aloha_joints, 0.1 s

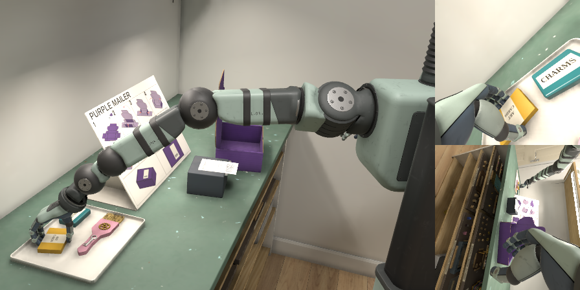R joints 127 -1 -3 112 -53 7 -114, 482 -33 136, 56 23 -80, -28 96 8, 39, tips 13 13 104, 18 65 105, 4 65 105, -11 66 102. L joints 133 84 -55 45 -12 -10 6, 103 844 17, -1 0 -100, -12 -99 0, 50, tips 12 -8 104, 18 -70 105, 3 -71 105, -10 -71 102. Torso joints 743. Base. Camera -840 595 699, 90 -13 -41, -11 -99 7
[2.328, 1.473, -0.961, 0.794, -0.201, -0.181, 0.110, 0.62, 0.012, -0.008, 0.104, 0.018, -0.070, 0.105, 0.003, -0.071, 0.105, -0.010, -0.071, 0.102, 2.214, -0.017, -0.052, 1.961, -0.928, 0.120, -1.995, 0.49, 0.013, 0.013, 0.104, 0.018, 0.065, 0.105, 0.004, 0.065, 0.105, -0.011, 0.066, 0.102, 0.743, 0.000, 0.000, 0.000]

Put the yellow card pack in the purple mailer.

[2.322, 1.334, -1.194, 0.909, -0.370, -0.129, 0.313, 0.42, 0.015, -0.046, 0.094, 0.018, -0.048, 0.101, 0.003, -0.060, 0.103, -0.010, -0.066, 0.102, 2.212, -0.014, -0.054, 1.960, -0.930, 0.118, -1.997, 0.49, 0.013, 0.013, 0.104, 0.018, 0.065, 0.105, 0.004, 0.065, 0.105, -0.011, 0.066, 0.102, 0.743, 0.000, 0.000, 0.000]
